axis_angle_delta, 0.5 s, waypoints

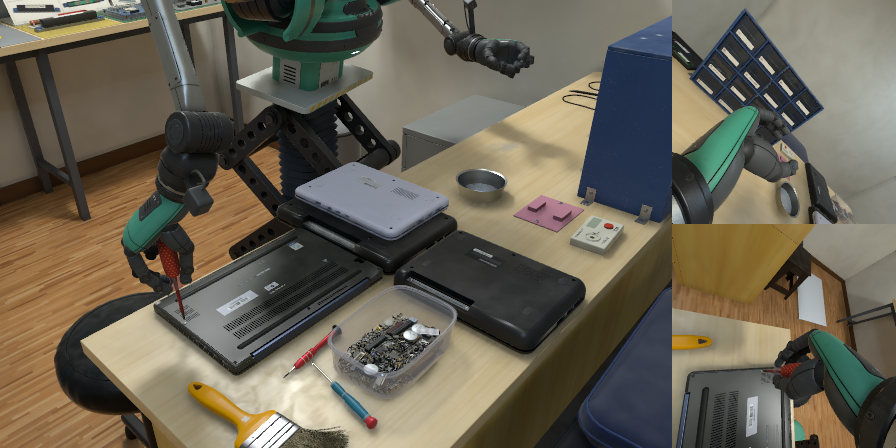R 204 -652 98, 5 23 -97, -68 -70 -20, 10, tips 16 32 124, 24 58 125, 6 56 125, -10 43 56, -22 42 51. L 363 211 207, 37 -93 -2, -93 -36 -3, 42, tips 15 -18 124, 23 -75 126, 6 -75 125, -10 -40 66, -21 -39 60. Base. Camera 765 -1092 584, -47 72 -51, 84 54 -2

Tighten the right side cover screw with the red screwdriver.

right position: 0.1 0.0 -0.1; rotation: -0.01 -0.03 1.00 34.0; gripper: 0.1; thumb: 0.2 1.6 -0.5; index: -0.2 -1.0 -0.4; middle: 0.0 -0.2 -0.1; ring: 0.0 0.0 0.0; little: 0.0 0.0 0.0
left position: 0.0 0.0 0.0; gripper: 4.2; thumb: 0.0 0.0 0.0; middle: 0.0 0.0 0.0; ring: 0.0 0.0 0.0; little: 0.0 0.0 0.0
base: 0.0 0.0 0.0
